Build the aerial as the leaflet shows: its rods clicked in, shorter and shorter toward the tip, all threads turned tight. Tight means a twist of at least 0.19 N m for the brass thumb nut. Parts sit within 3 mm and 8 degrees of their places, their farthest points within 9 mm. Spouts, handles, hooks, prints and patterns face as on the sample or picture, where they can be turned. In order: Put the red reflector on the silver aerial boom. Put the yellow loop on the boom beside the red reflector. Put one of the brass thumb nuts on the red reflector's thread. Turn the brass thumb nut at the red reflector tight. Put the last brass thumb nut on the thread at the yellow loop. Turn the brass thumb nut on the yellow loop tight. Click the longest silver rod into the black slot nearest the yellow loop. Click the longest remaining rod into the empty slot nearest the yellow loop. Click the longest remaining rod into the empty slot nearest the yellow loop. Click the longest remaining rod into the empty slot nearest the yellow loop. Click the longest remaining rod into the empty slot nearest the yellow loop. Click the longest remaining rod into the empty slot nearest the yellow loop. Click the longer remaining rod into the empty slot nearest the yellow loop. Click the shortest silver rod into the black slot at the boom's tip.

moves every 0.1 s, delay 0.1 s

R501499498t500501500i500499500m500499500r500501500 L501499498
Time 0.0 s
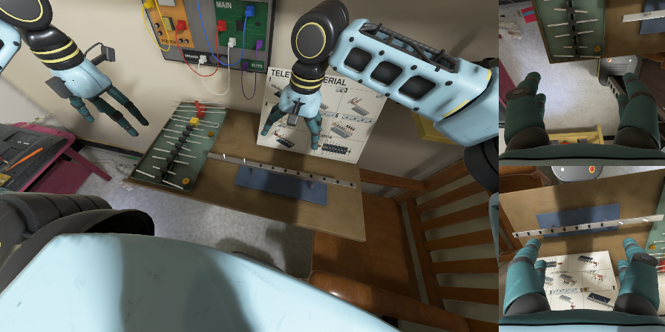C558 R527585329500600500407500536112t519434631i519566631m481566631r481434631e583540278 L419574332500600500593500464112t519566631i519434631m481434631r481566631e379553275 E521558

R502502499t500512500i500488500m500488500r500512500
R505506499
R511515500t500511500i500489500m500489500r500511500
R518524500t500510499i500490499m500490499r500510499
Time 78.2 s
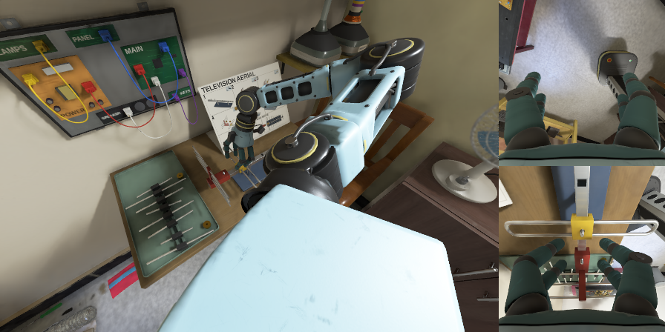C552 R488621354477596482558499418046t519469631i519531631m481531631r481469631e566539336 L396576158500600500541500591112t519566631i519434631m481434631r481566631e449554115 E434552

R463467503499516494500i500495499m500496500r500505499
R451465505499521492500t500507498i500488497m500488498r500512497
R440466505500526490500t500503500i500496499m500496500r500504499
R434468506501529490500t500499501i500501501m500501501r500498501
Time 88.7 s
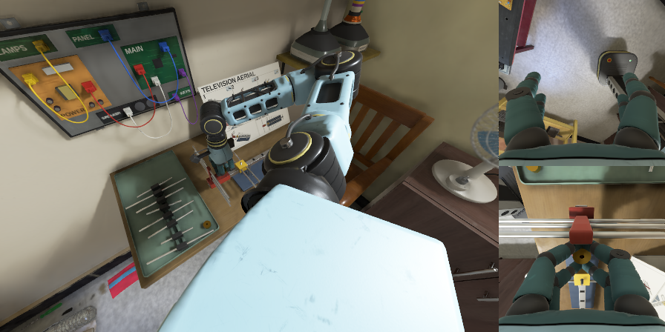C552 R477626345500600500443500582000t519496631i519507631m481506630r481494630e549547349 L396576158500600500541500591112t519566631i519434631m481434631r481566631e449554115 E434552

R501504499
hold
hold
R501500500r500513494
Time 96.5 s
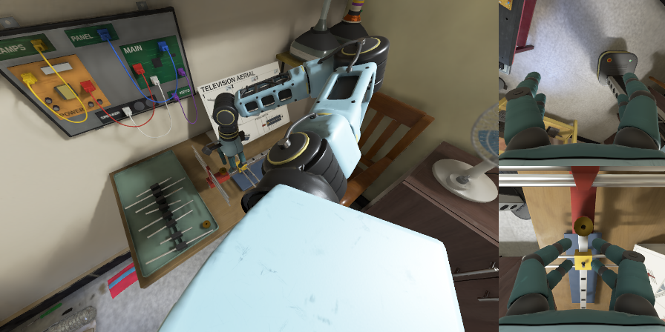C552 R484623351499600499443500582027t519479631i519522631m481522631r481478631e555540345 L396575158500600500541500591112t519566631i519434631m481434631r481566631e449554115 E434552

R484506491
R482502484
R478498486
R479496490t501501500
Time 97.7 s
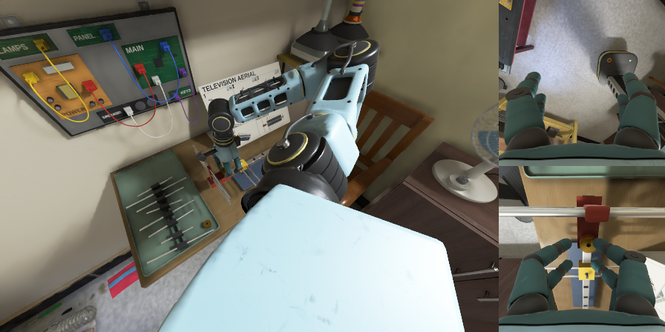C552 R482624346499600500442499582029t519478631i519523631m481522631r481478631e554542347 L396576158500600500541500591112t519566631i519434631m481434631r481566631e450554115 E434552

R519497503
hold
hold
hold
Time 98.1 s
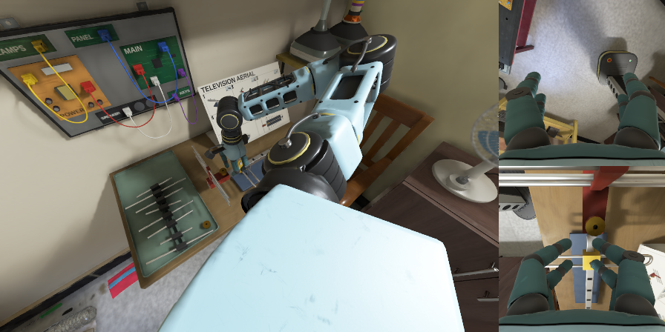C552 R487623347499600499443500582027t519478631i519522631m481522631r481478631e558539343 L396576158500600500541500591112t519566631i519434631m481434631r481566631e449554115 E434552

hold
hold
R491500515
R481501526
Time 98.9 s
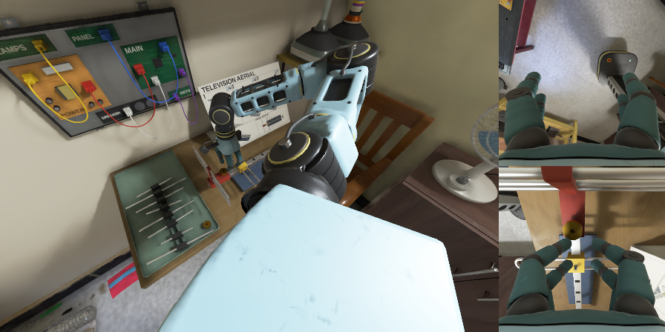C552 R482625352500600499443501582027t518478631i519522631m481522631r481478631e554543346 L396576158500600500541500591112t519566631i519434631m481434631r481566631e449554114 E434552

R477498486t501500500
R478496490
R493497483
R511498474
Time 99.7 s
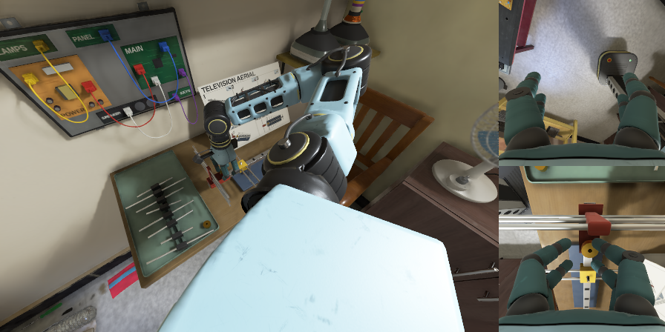C552 R479624343499600500443500582028t519478631i519522631m481522631r481478631e551545348 L396576158500600500541500591112t519566631i519434631m481434631r481566631e449554115 E434552

R524500514
R524497511
R509497518
R491498527i500498500
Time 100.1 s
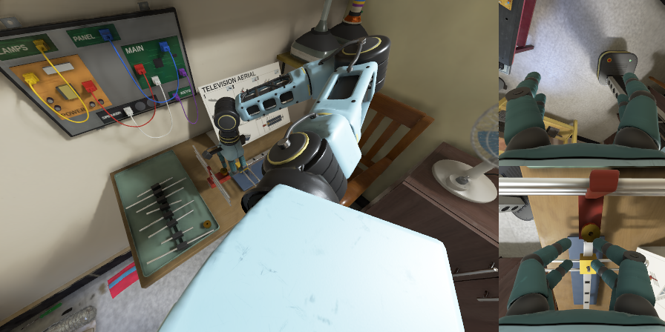C552 R486624347499600499443500582029t519478631i519523631m481522631r481478631e556540344 L396576158500600500541500591112t519566631i519434631m481434631r481566631e449554115 E434552

R483502520
R484506505
R484506490
R482503484
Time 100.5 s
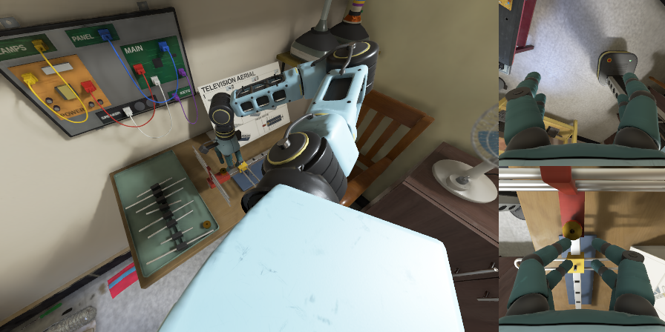C552 R482625352500600499443501582028t519478631i519521631m481522631r481478631e554543346 L396576158500600500541500591112t519566631i519434631m481434631r481566631e450554114 E434552

R478499486
R479496490
R493497483
R510498474t500501500
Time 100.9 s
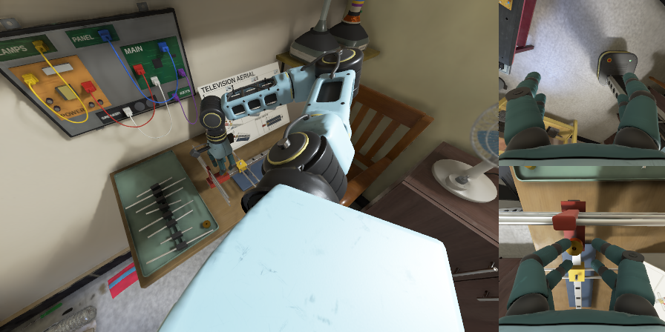C552 R475624348500600499442501582028t519478631i519521631m481522631r481478631e549546349 L396576158500600500541500591112t519566631i519434631m481434631r481566631e449554115 E434552

R518502479
R518505493
R517505508
R520503516e516490490
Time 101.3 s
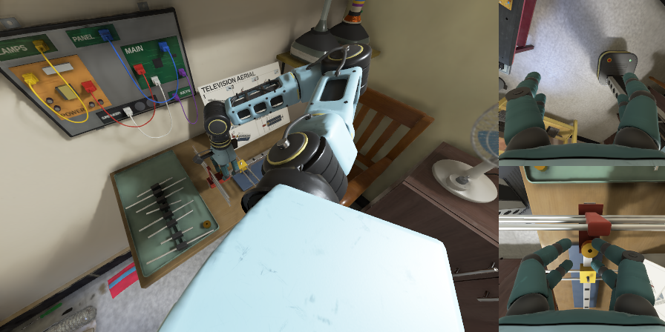C552 R479624343499600500443500582027t519478631i519522631m481522631r481478631e551544348 L396576158500600500541500591112t519566631i519434631m481434631r481566631e449554115 E434552

R524500514i500500501
R524497511i500499500
R509497518
R491498527i500498500
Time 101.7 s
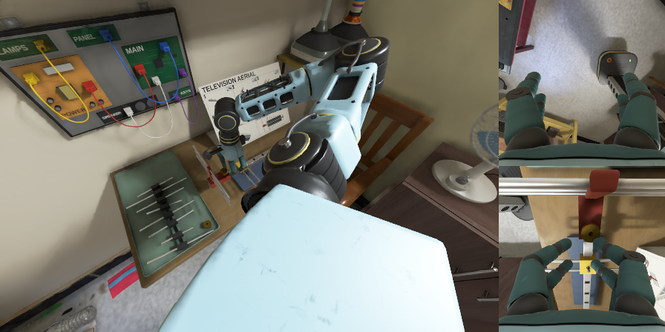C552 R486624347499600500443500582029t519478631i519523631m481522631r481478631e557540344 L396576158500600500541500591112t519566631i519434631m481434631r481566631e449554115 E434552

R483502520i500499500
R484506505
R484506490
R482503484
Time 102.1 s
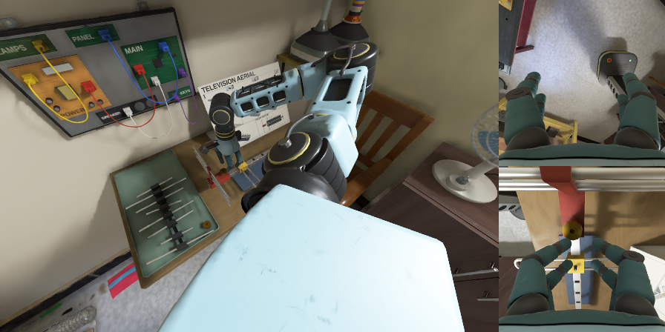C552 R482625352500600499443501582028t518478631i519522631m481522631r481478631e554543346 L396576158500600500541500591112t519566631i519434631m481434631r481566631e450554114 E434552

R478499486
R479497490
R493497483
R510498474
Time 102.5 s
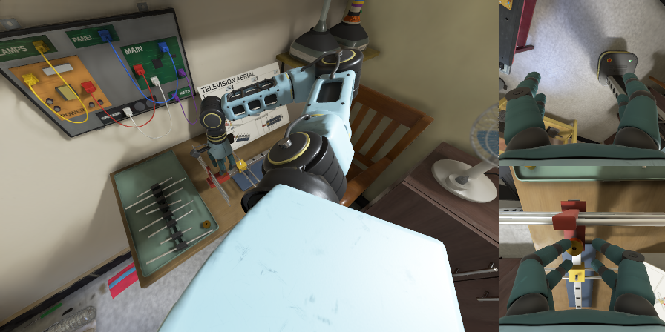C552 R475624348500600499442501582028t518478631i519522631m481522631r481478631e549547349 L396576158500600500541500591112t519566631i519434631m481434631r481566631e449554115 E434552

R518501480
R516505493
R511505503
R506504507
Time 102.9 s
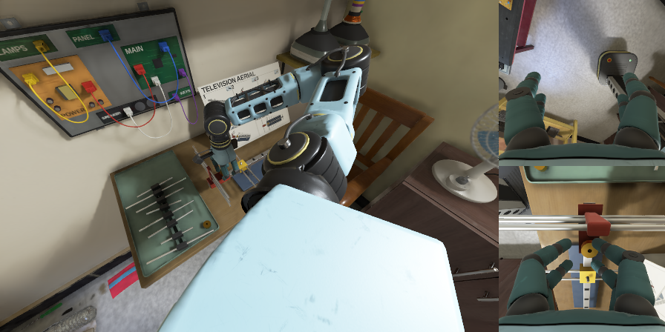C552 R479625343499600500443500582027t519478631i519522631m481522631r481478631e551545348 L396576158500600500541500591112t519566631i519434631m481434631r481566631e449554115 E434552

R503499508
R501496509
R501495507
hold
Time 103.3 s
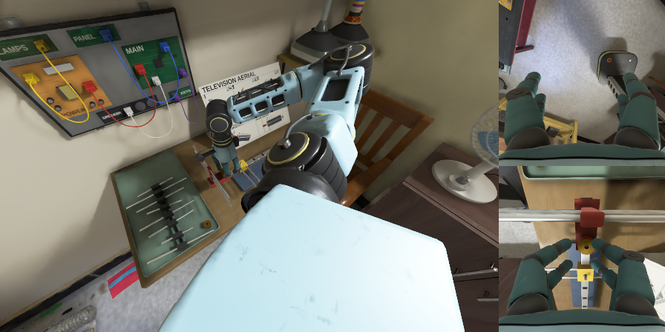C552 R480624345500600499443500582027t519478631i519521631m481522631r481478631e553544347 L396576158500600500541500591112t519566631i519434631m481434631r481566631e450554115 E434552

hold
hold
R500499500
hold
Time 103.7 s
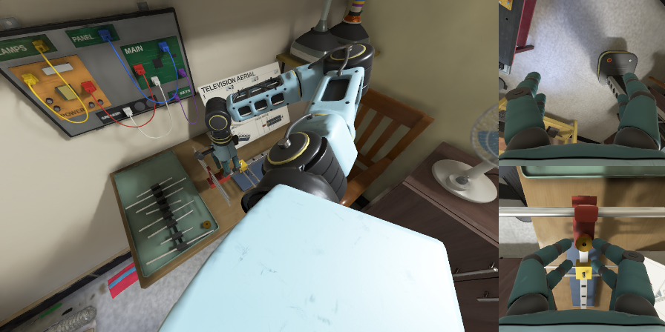C552 R480624346500600499443500582027t519478631i519522631m481522631r481478631e552544347 L396576158500600500541500591112t519566631i519434631m481434631r481566631e449554115 E434552

R501500499
R500500490
R500501482
R501504488
R504507500
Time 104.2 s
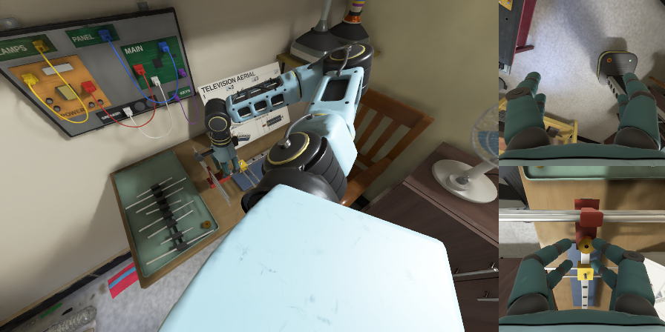C552 R479624344500600499443500582027t519478631i519522631m481522631r481478631e552544347 L396576158500600500541500591112t519566631i519434631m481434631r481566631e449554115 E434552

R511506511
R519504516
R525501513
R524498511i500500501
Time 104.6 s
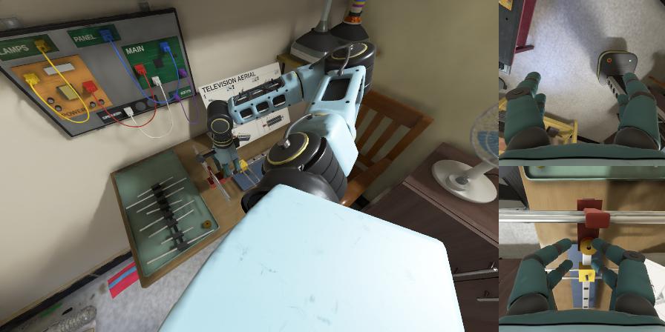C552 R481625345499600500442500582028t519478631i519522630m481522631r481478631e554543347 L396576158500600500541500591112t519566631i519434631m481434631r481566631e450554115 E434552

R509498518
R491499527
R484502520
R485506505
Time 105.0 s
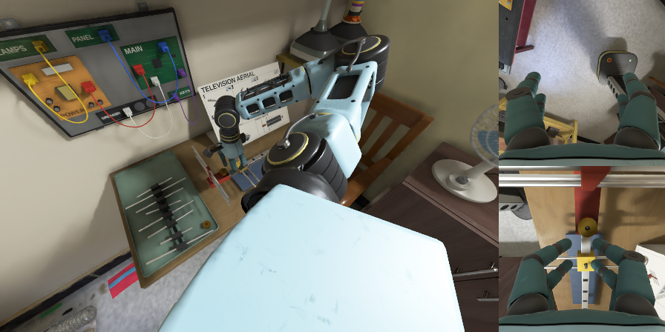C552 R484624350499600499443500582028t519478631i519522631m481522631r481478631e555540345 L396576158500600500541500591112t519566631i519434631m481434631r481566631e449554115 E434552

R485505491
R482502484
R478498486
R478496490
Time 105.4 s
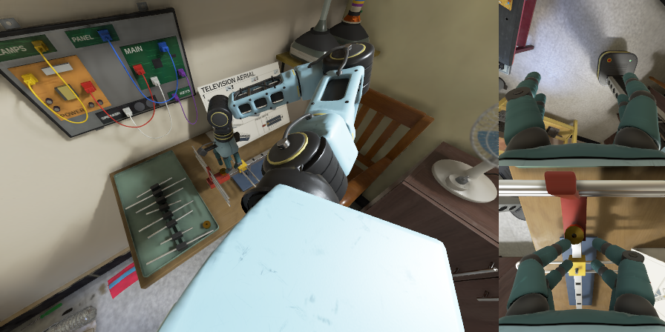C552 R480625350500600499442501582030t518476631i519522631m481522631r481478631e551544348 L396576158500600500541500591112t519566631i519434631m481434631r481566631e449554115 E434552

R492496484t501503500
R509498475
R518502479
R518505493
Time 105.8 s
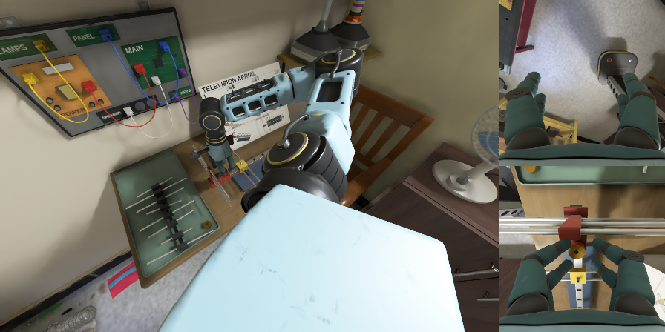C552 R477624345500600499443501582028t519478631i519522631m481522631r481478631e550546349 L396576158500600500541500591112t519566631i519434631m481434631r481566631e450554114 E434552

R518505508t500499500e511492493
R520503515e516491490
R524500513
R523497510i500497499
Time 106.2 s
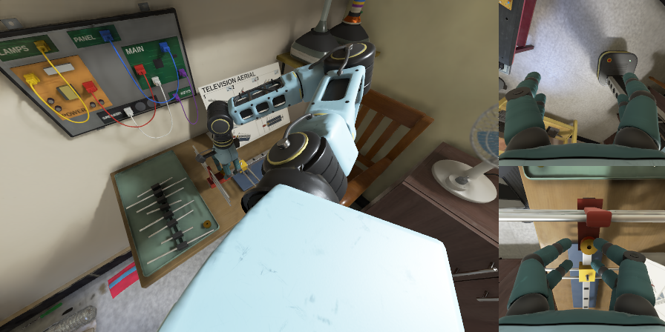C552 R481625345499600500442500582031t519478631i519525631m481522631r481478631e554543347 L396577158500600500541500591112t519566631i519434631m481434631r481566631e450554115 E434552

R509497518i500496499
R491498527i500496499
R484502520i500498500
R485506505i500500501
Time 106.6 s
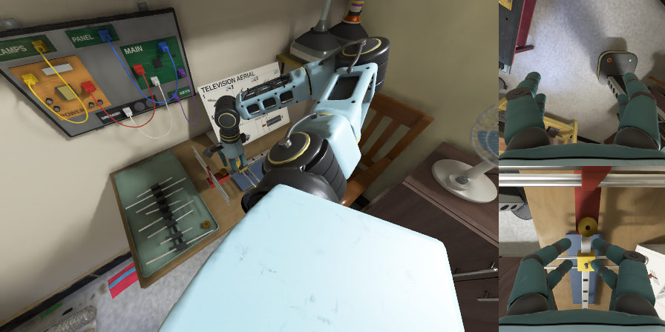C552 R485624350499600499443500582028t519478631i519522631m481522631r481478631e555541345 L396576158500600500541500591112t519566631i519434631m481434631r481566631e449554115 E434552

R484506491
R482503484i500501500
R478498486t500501500
R478496490
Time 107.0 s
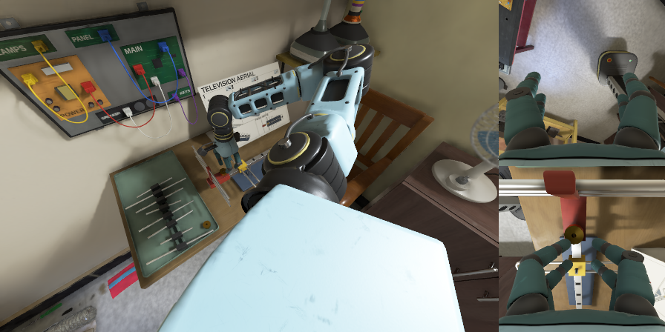C552 R480625350500600499442501582030t518476631i519522631m481522631r481478631e551545348 L396576158500600500541500591112t519566631i519434631m481434631r481566631e449554115 E434552

R492496483t501504500
R509498474
R517502479t501501500
R517505493
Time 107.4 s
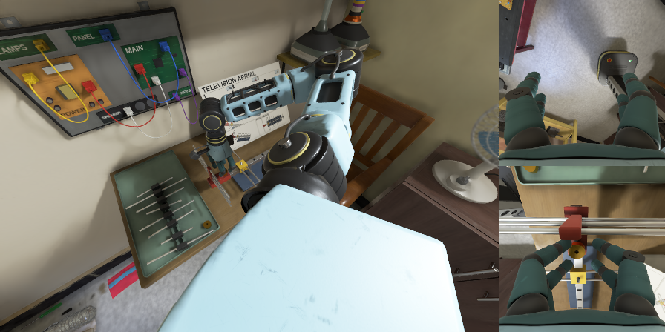C552 R477624345500600499443501582027t519479631i519522631m481522631r481478631e550546349 L396576158500600500541500591112t519566631i519434631m481434631r481566631e450554114 E434552

R514505506t500499500
R513503512
R510500513
R507497513i500500501
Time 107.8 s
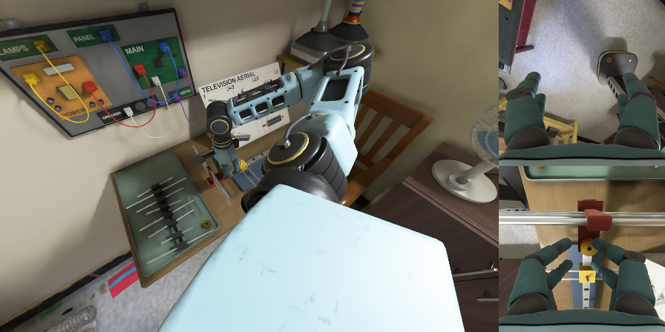C552 R480625345499600500442500582028t519478631i519522630m481522631r481478631e553543348 L396576158500600500541500591112t519566631i519434631m481434631r481566631e450554115 E434552

R504497510
hold
hold
hold
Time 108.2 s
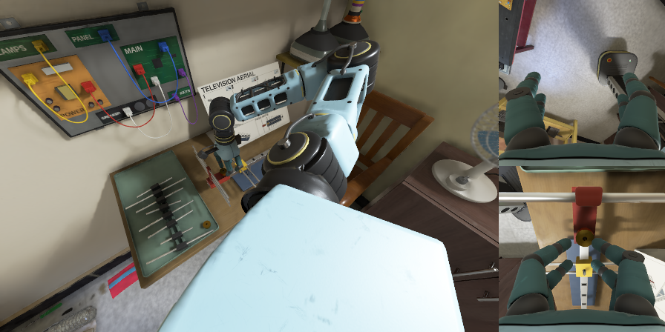C552 R482624347499600499443500582028t519478631i519522631m481522631r481478631e553542346 L396576158500600500541500591112t519566631i519434631m481434631r481566631e449554114 E434552

hold
hold
R500500501500495500500t500498500i500502500m500502500r500499500
R499501501500489500500
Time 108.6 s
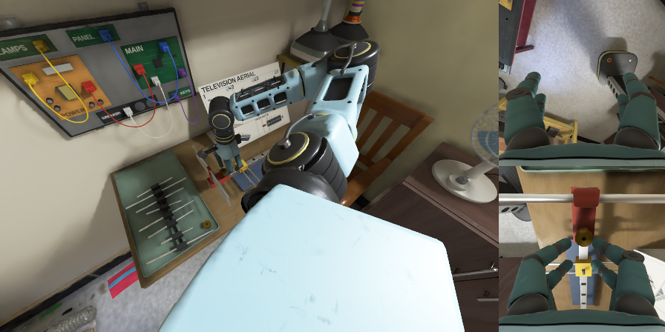C552 R482624348500600499443500582028t519478631i519522631m481522631r481478631e554542346 L396576158500600500541500591112t519566631i519434631m481434631r481566631e449554115 E434552

R497501502500479500500
R495502502500470500500r500499500
R493502503500463500500
R493502504500461500500
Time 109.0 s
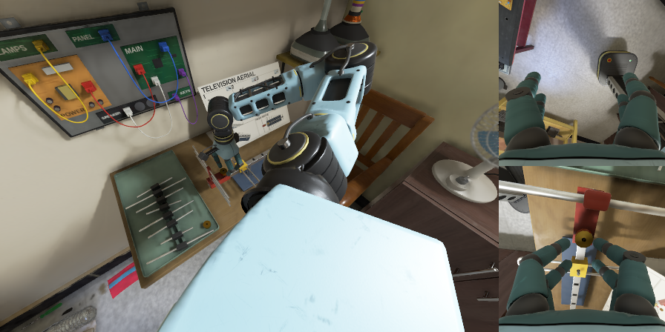C552 R481624348500600499429501570031t519476631i519524631m481524631r481477631e553543347 L396576158500600500541500591112t519566631i519434631m481434631r481566631e449554115 E434552

R494502504500463500500
R495503503500468500500
R497506502500478501500
R499508500500487501500
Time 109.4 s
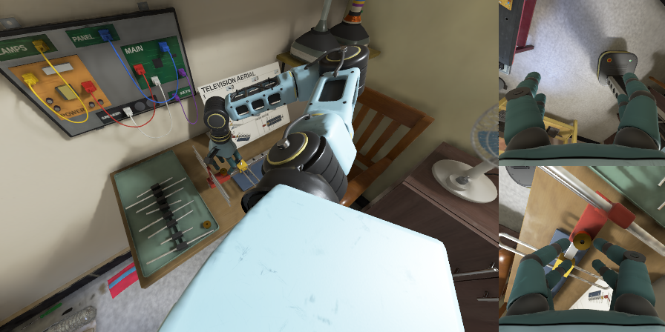C552 R479625349501600499407501537032t519476631i519524631m481524631r481476631e551545348 L396576158500600500541500591112t519566631i519434631m481434631r481566631e449554115 E434552

R500507500
hold
R501502500
hold
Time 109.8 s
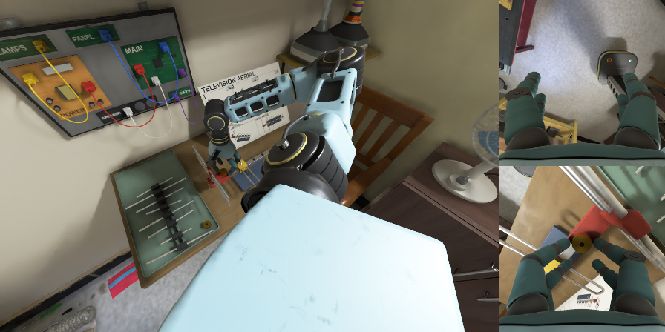C552 R478627350500600499403500526032t519476631i519524631m481524631r481476631e550546349 L396576158500600500541500591112t519566631i519434631m481434631r481566631e449554115 E434552

hold
hold
Rt500506500i500494500m500494500r500506500
Rt500504499i500495499m500495499r500504499
Rt500513495i500480493m500480493r500520493
